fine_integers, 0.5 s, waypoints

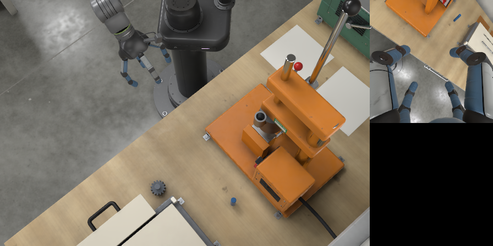R 460 -39 300, 33 39 -86, 65 -76 -10, 110, tips 0 -66 147, 60 0 147, 0 60 147, -60 0 147. Camera 1072 209 1496, -35 -10 -93, -9 99 -7
45971,-3946,30000,-26318,-9311,-6706,10994,0,-6622,14669,5971,0,14675,0,5972,14675,-5973,0,14675

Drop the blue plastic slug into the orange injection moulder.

55411,3215,23695,-25789,-5847,-7618,7423,0,-4970,14673,3775,0,14682,0,3775,14682,-3775,0,14681
